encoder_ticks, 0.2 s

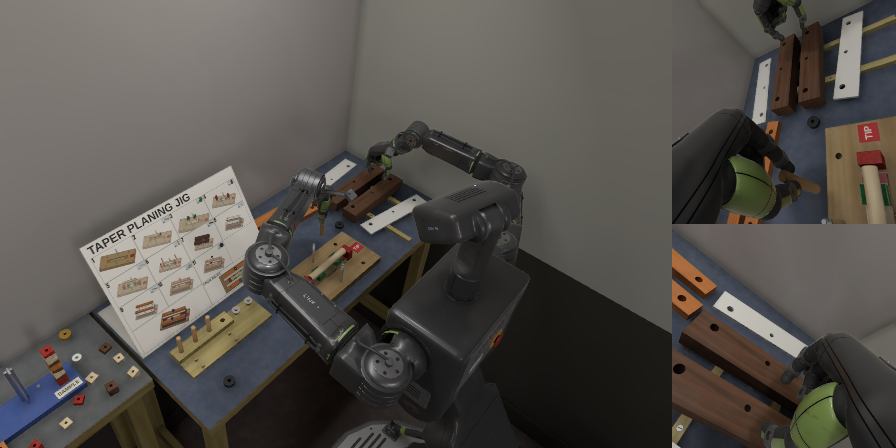R joints 81 71 -77 80 80 -57 10, 560 -479 136, 1 0 -100, 100 -1 1, 27, tips 15 18 124, 15 76 125, 7 43 74, -10 40 66, -21 39 60. L joints 99 2 -94 72 95 -53 7, 512 -157 181, -1 0 -100, -45 89 0, 1, tips 15 -35 124, 17 -57 126, 6 -45 63, -10 -42 56, -22 -42 51. Torso joints 430. Base. Camera -189 710 1204, 44 -58 -68, -75 -65 7
2973,2860,1169,2961,2958,1400,2167,27,15,18,124,15,76,125,7,43,74,-10,40,66,-21,39,60,3174,2075,983,2866,3131,1445,2133,1,15,-35,124,17,-57,126,6,-45,63,-10,-42,56,-22,-42,51,430,0,0,2048

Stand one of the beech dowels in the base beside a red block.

2974,2860,1169,2961,2958,1399,2168,27,15,17,124,15,76,125,7,43,74,-10,40,66,-22,39,59,3127,1973,1023,2728,3167,1427,1977,0,16,-45,122,18,-47,123,6,-45,63,-10,-43,56,-22,-42,51,430,0,0,2048
